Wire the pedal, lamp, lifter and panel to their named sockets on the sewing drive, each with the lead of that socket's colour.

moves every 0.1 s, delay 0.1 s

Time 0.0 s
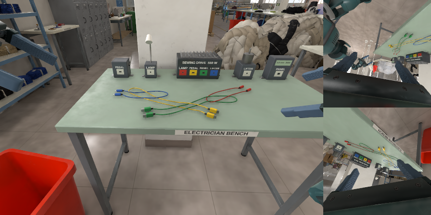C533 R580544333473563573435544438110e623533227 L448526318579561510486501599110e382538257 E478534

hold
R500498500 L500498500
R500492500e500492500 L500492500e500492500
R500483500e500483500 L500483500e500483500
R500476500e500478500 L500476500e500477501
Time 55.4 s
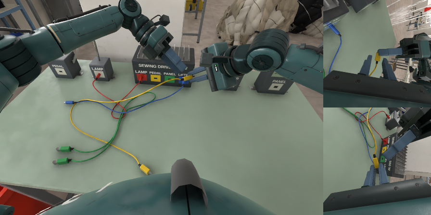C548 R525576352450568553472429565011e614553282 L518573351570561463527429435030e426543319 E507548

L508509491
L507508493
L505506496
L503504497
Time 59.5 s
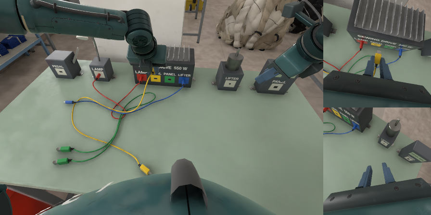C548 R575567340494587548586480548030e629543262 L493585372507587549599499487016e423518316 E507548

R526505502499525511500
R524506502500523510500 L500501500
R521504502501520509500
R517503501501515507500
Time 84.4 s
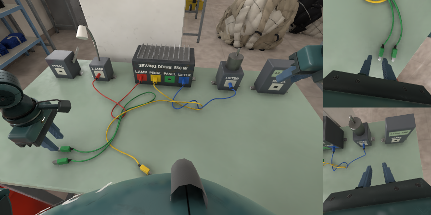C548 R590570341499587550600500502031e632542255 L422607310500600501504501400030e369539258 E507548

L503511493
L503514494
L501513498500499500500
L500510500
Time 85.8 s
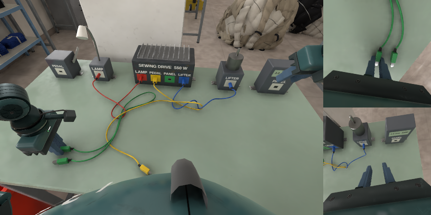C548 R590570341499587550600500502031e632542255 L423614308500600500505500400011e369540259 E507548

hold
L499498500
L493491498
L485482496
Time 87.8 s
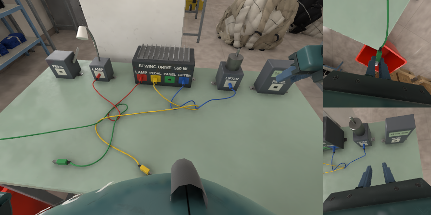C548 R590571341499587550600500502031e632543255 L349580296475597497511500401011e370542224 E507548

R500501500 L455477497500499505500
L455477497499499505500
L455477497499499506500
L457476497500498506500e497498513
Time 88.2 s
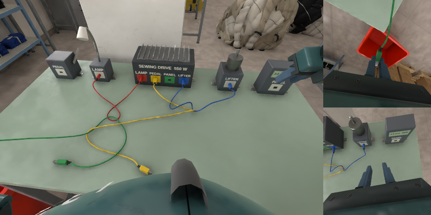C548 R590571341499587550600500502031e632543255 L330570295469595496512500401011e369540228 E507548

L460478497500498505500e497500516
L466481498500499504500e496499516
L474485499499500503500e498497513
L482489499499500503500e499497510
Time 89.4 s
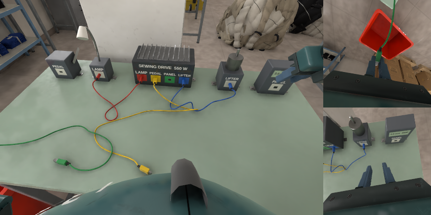C548 R590570341499587550600500502031e632542255 L318560296463593496514501401011e368539235 E507548

L548497523505508498500
L553496522506509498500
L554495522506510497500
Re500500501 L555494522506510497500e500497499
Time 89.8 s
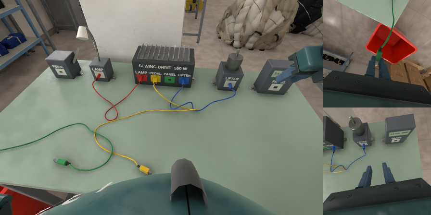C548 R590570341499587550600500502031e632542255 L340558305465593507501508400011e368539234 E507548

L555493521506510497500e499497502
L556493519506510497500e499500507
L556492519506510496500
L556493518506510496500
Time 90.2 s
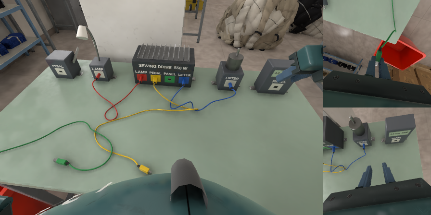C548 R590570341499587550600500502031e632542255 L363555313471593520487517402011e368538236 E507548

L556492518506510496500
L557492516506510496500
L557493515505510495500
L557494514505510495500
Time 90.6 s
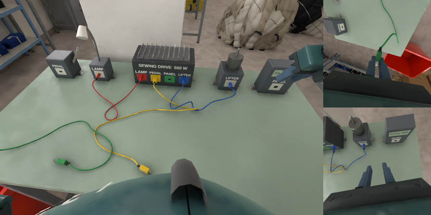C548 R590570341499587550600500502031e632542255 L386552320479593531475526407011e367537244 E507548

L557494514505510495500
L557494513505510496500
L558495512505510496500
L558497512504510495500
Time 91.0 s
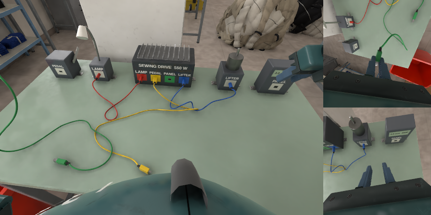C548 R590570341499587550600500502031e632542255 L411550326490591540463534413011e368535258 E507548

L558498511504510494500e510493535
L558499511504510494500e510492534
R499500500500499501500 L558499510505510495500
R493499500500497504500 L559501509504510495500
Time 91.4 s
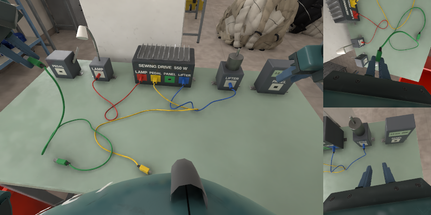C548 R589570341499587550600500502031e632542255 L435549330503589546455542422011e373533273 E507548

R487497500500495507500 L559503509504510494500
R479495500499492511500 L558505508503510494500
R474494500498490514500 L558506508503510494500
R472495500498490515500 L558507508503510494500
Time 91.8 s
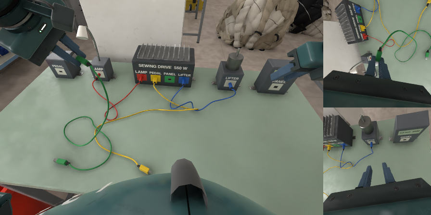C548 R581568341481586548598515512031e632543255 L460551334517586549448550431011e383531290 E507548

R472495499498490515500 L558509507503510494500
R472495499497489515500 L557511506503510494500e528502530
R472495498496489514500 L557513506503510493500
R472496498495489514500 L556515506503510493500
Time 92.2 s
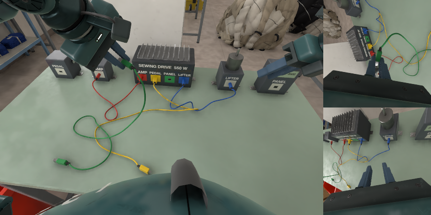C548 R570566341456581539590536526031e631545258 L485556336531582549443557441011e395533304 E507548

R472496498495489514500 L556517506502510494500
R473498497495490514500 L555519506502510494500
R473499497494490514500 L554521506502510493500
R473500496493489514500 L553523505502510493500
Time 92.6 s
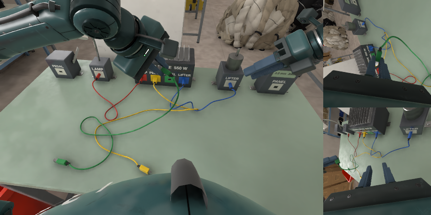C548 R558565340436572525576555535031e628548263 L508564338545577545441564451011e410539313 E507548

R473502496493489513500 L551524505502510494500
R472506496494491511500 L546523505501509494500
R472508496495493508500 L539521504501507495500e523514507
R476510497e494506508 L528517503501505496500
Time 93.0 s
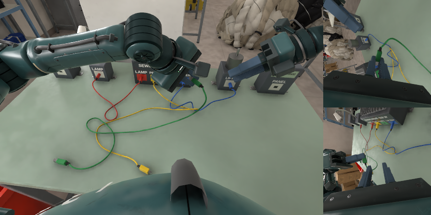C548 R546567338422562509561570538031e624554270 L528573340557572540440569460011e422546318 E507548

R483510498499499502500 L519512503501503497500
R491506498 L509506502
R497503499 L503502501500501500500
hold
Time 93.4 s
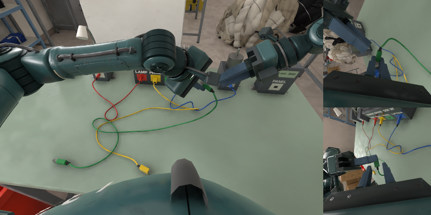C548 R541570337421561508559571538031e623555271 L533577340560570539441571462011e426549319 E507548

L499500500
R499501500
R493504499
R487508498501500500500 L500500500
R486510498
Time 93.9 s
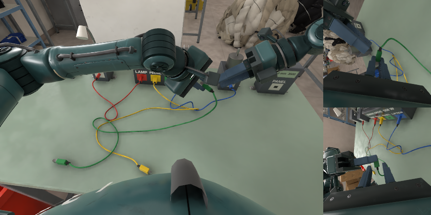C548 R540571337421561508559571538031e622555271 L533577340560570538441571462011e426548319 E507548

R488510498
R492507499
R495505499
hold
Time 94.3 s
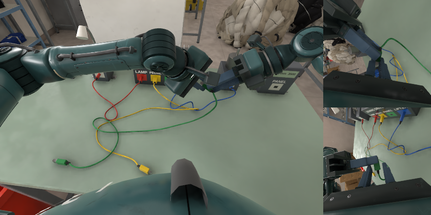C548 R535575337421561509559571539031e621557272 L533577340560571538441571462011e426548319 E507548

R499501500
hold
hold
R500500500500500500470
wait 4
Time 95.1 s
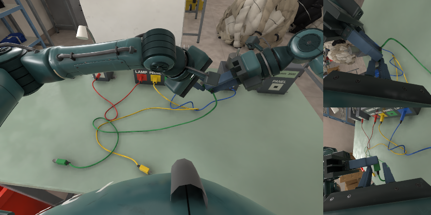C548 R535575337421561509559571539031e621557272 L533577340560570538441571462011e426548319 E507548

hold
hold
R500500500
hold
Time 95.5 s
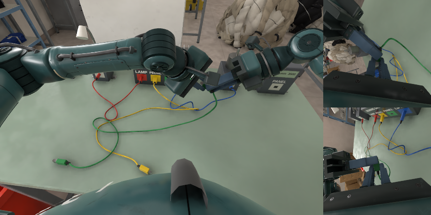C548 R535575337421561509559571539016e621557272 L533577340560570538441571462011e426548319 E507548

hold
L500500500500500500519
hold
hold
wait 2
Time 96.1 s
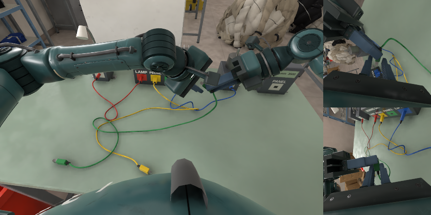C548 R535575337421561509559571539016e621557272 L533577340560570538441571462030e426548319 E507548

hold
L496496498
L489489495
R507502501501501499500 L478481492498496500500
R519506503502503497500 L466475491496490501500
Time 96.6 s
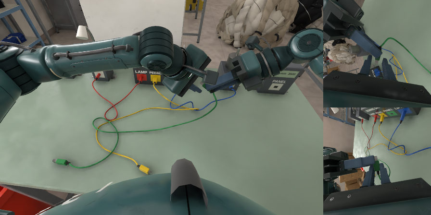C548 R535575337421561509559571539016e621557272 L530574339560571538441571462030e422546318 E507548

R532509505504506494500 L460477494493483502500
R543509508505510491500 L459484498490478501500
R548508510506512488500 L460491502488475501500
R549507511506513486500e514485478 L461495505488473500500
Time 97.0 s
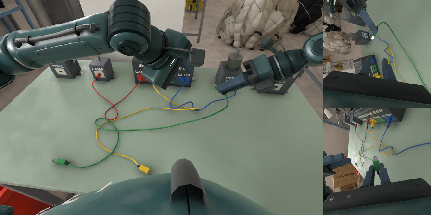C548 R550579339429568521570562536016e627554263 L514565337548576544453565440030e413541315 E507548

R550507511506513486500e511485481 L461498507488473499500
R550506511505513486500 L461499508488473498500
R551505511504513486500 L462500509488473496500
R551505511503514485500 L462501510489474495500
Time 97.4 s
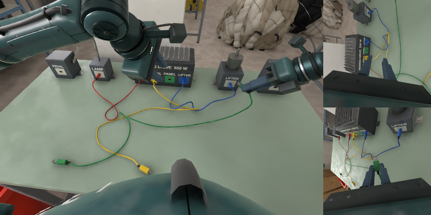C548 R571582344450578538587543525016e631550255 L497564340531583546483553417030e406540312 E507548

R551504512503514485500 L462503510490474495500
R550504512502513485500 L463503510490474494500
R550504513501513485500 L464503510491474492500
R550504514501514485500 L464503512492473491500
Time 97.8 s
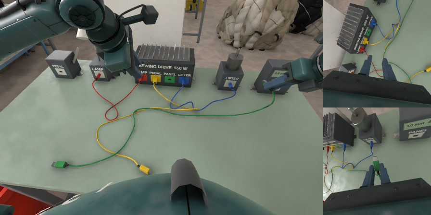C548 R592583348476584548597523508016e632548253 L481565344522588543521539410030e398541306 E507548

R546502515500513486500 L465504512493473491500
R541502515500511487500 L465504512493474491500e481499483
R532501515500508490500 L465504512494474490500e480499481
R521501515500505494500 L465504513496474489500
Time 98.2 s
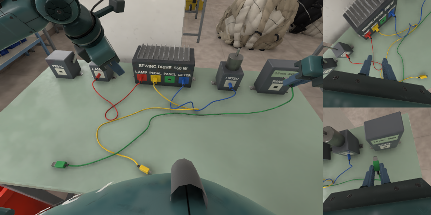C548 R611585354501587550600504491016e631547256 L466567349517589542559525423030e390542298 E507548

R512501511499503497500 L466504513497474489500
R505500506 L466504514498474489500
L468504513499475489500
L471504512500478490500
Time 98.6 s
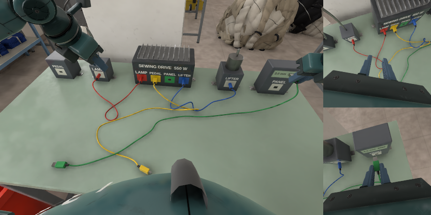C548 R616585358507587549599500487016e630548259 L452569355515588544586510450030e383543290 E507548

L476503510500482492500
L481502508501487494500
L488501505501492497500
L495501502
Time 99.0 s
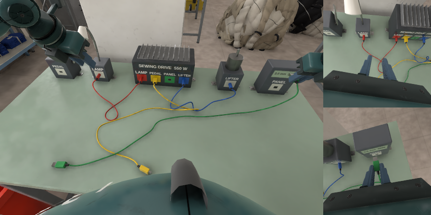C548 R615585358506587549599500487016e630548259 L443570359514587548596500472030e380544286 E507548

L499500501500499500500
L500500500
hold
R500505500
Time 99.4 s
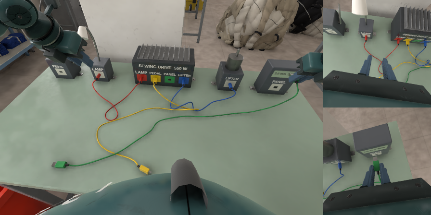C548 R615585358506587549599500487016e630548259 L442570359513587548597500474030e380544286 E507548

R500514501
R501522501
R501528502e500505498
R501530504
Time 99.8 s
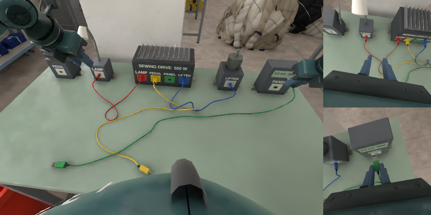C548 R616593359507587549599500487016e630550259 L442570359513587548597500474030e380544286 E507548

R501531506501499500500
R501527507
R501520508
R501512508
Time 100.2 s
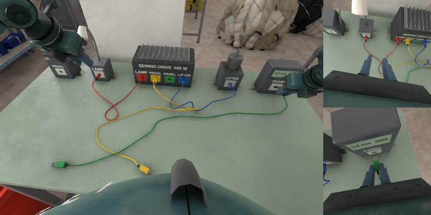C548 R616604362506587550599500488016e628553261 L442570359513587548597500474030e380544286 E507548

R500506508
R501502505
hold
hold
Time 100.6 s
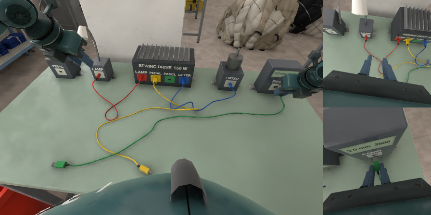C548 R617605364506587550599500488016e627554263 L442570359513587548597500474030e380544286 E507548

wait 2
R500500501
R500500503
R500500505
R500499506
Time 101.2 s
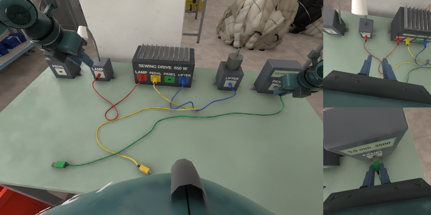C548 R617606365506587550599500488016e627554264 L442570359513587548597500474030e380544286 E507548

R501499506500501500500
R501499506
R501499508
R501499509
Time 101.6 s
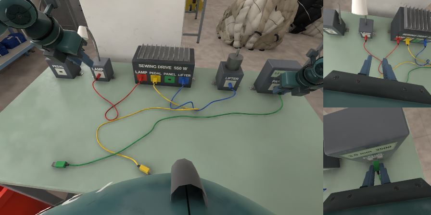C548 R617605367506587549599500487016e626555266 L442570359513586548597500474030e380544286 E507548

R501499510
R501499511
R502499513
R502500515
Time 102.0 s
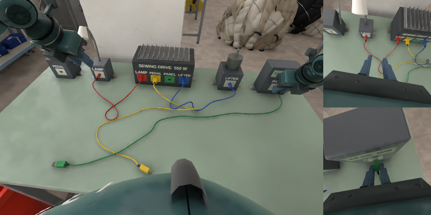C548 R617605368506588547599500488016e625555268 L442570359513586549597500474030e380544286 E507548

R502500515
R502499516503500500500
hold
hold
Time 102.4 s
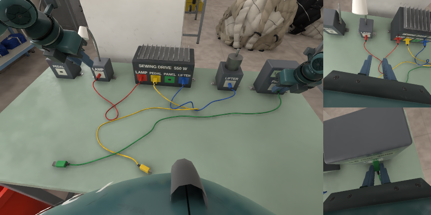C547 R617606369506589546599500488016e624555270 L442570359513586549597500474030e380544287 E507548

hold
R501499510
R500499504
R500499501
R499499499
